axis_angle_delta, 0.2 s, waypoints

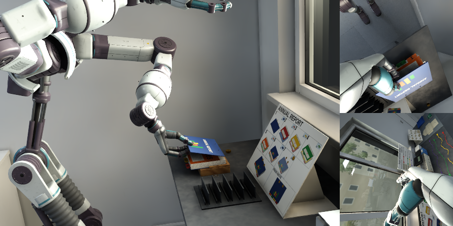R 626 -440 737, 95 30 -1, 27 -87 -41, 119, tips 21 -14 152, 30 130 154, 6 130 155. L 552 -29 109, 96 4 -29, 29 -3 96, 0, tips 21 -49 152, 33 -67 153, 9 -67 153. Base. Camera 396 -1630 740, 5 96 -28, 99 -9 -10

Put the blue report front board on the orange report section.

right position: 0.0 0.0 0.0; rotation: -0.98 0.11 -0.15 0.2; thumb: 0.0 0.0 0.0
left position: 0.1 0.0 -0.6; rotation: 0.20 0.50 -0.84 0.5; thumb: 0.3 -2.3 -0.9; index: -0.1 0.8 -0.3; middle: 0.0 0.6 -0.2
base: 0.0 0.0 0.0
